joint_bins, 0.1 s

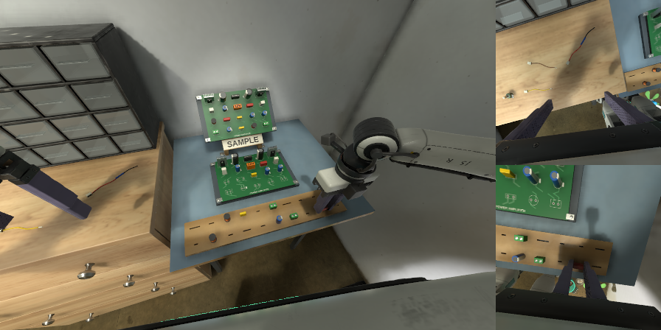R joints 76 68 -86 129 -99 87 54, 343 -265 878, 0 0 -100, 13 -99 0, 25. L joints 88 80 -66 125 -77 109 -133, 330 350 1036, 0 0 -100, 0 -100 0, 128. Torso joints 364. Base. Head -8 49. Camera 147 -11 1330, 65 -9 -75, -14 -99 0

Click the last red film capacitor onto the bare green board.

131 122 131 126 132 133 131 1 128 128 128 128 128 128 128 255 128 128 128 128 128 128
